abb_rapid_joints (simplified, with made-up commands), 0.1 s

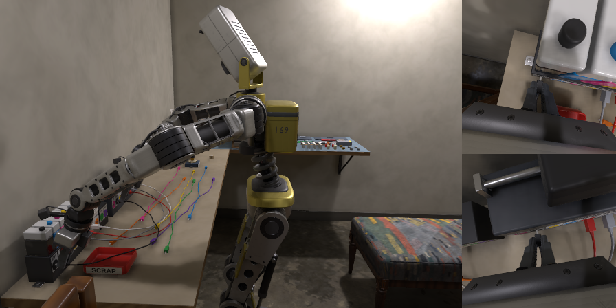R joints 79 11 -109 74 -122 59 -102, 549 -28 57, 42 0 -91, 0 -100 0, 11. L joints 83 57 -117 74 -94 35 -157, 548 416 55, 41 0 -91, 0 -100 0, 11. Torso joints 452. Base. Camera 45 1190 579, 5 -96 -26, -100 -6 1
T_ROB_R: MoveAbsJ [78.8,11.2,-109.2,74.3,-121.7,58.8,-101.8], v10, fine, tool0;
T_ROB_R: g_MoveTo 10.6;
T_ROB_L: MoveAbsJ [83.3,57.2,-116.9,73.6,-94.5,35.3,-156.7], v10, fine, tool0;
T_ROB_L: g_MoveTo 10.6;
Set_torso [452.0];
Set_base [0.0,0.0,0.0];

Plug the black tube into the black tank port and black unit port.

T_ROB_R: MoveAbsJ [78.2,9.8,-109.1,69.9,-121.7,56.9,-104.5], v200, fine, tool0;
T_ROB_R: g_MoveTo 0.0;
T_ROB_L: MoveAbsJ [81.7,54.7,-115.5,68.9,-91.7,34.2,-159.9], v200, fine, tool0;
T_ROB_L: g_MoveTo 0.0;
Set_base [-0.2,0.0,0.0];
